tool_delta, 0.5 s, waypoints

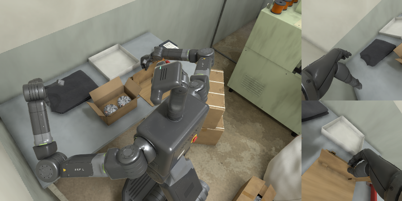R 13 1118 1189, 0 100 0, -67 0 75, 0, tips 15 39 125, 24 54 126, 6 54 126, -10 40 66, -21 39 59. L -470 841 694, -8 98 18, 50 20 -84, 96, tips 15 12 123, 21 -106 124, 4 -106 125, -13 -107 122, -28 -104 102. Base. Camera 2049, 4 78 62, 100 -5 0

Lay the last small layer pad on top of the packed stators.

R500500480500500500501t501513495i499494497m500494497r500500495l501501496 L500500500499500500500 B499500500
